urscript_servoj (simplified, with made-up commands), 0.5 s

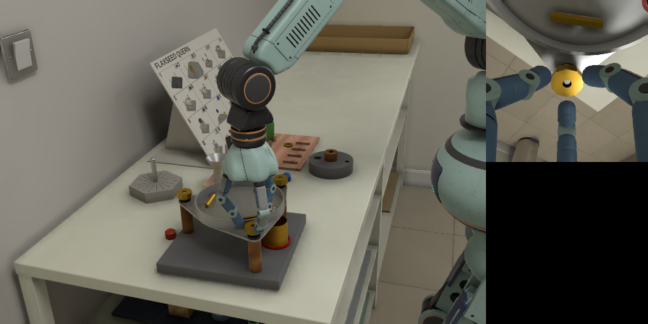R joints -47 45 84 -4 49 -142, 396 425 135, 0 0 -100, -98 -19 0, 33, tips 0 -25 147, 21 12 147, -21 12 147. Torso joints 318. Base. Camera 87 1248 647, 33 -85 -41, -94 -34 -5
servoj([-0.8143, 0.7868, 1.4617, -0.0732, 0.8472, -2.4712])
rq_move(196)
set_thumb([0.000, -0.025, 0.147])
set_index([0.021, 0.012, 0.147])
set_middle([-0.021, 0.012, 0.147])
set_torso([0.318])
set_base([0.000, 0.000, 0.0000])

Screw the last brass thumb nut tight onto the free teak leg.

servoj([-0.8139, 0.8087, 1.4605, -0.0762, 0.8268, -2.7714])
rq_move(232)
set_thumb([0.000, -0.020, 0.145])
set_index([0.015, 0.009, 0.145])
set_middle([-0.015, 0.010, 0.144])
